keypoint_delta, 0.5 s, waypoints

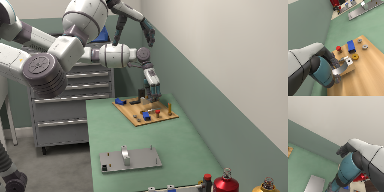R -51 369 1521, 0 100 0, 100 0 3, 119, tips 21 -14 152, 30 130 154, 6 130 155. L 34 821 2023, 1 100 1, -52 -1 85, 19, tips 21 -37 153, 33 -76 155, 9 -77 154. Camera 892, -1 37 93, 100 2 0

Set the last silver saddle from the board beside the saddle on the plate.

R500500500 L441442331500501481498500516t504480495i499510496m499508497
